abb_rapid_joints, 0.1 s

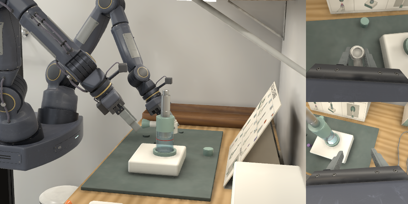R joints -19 11 -32 119 44 20 100, 494 -234 998, 60 29 -74, 43 -90 0, 74. L joints -15 34 -8 119 51 -16 121, 528 142 898, 63 -8 -78, -12 -99 0, 35. Torso joints 502. Base. Camera 896 -1514 1343, -25 94 -21, 96 26 1
T_ROB_R: MoveAbsJ [-18.6,11.5,-32.0,118.8,43.7,19.6,99.6], vmax, fine, tool0;
T_ROB_R: g_MoveTo 74.4;
T_ROB_L: MoveAbsJ [-14.9,34.0,-8.3,119.1,51.5,-16.2,121.1], vmax, fine, tool0;
T_ROB_L: g_MoveTo 34.5;
Set_torso [501.9];
Set_base [0.0,0.0,0.0];

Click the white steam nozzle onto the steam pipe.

T_ROB_R: MoveAbsJ [-18.8,11.4,-32.1,118.7,43.5,19.7,99.9], vmax, fine, tool0;
T_ROB_L: MoveAbsJ [-33.5,32.8,-24.3,118.2,68.3,-9.5,111.8], vmax, fine, tool0;
T_ROB_L: g_MoveTo 24.6;
Set_base [0.0,0.2,0.0];
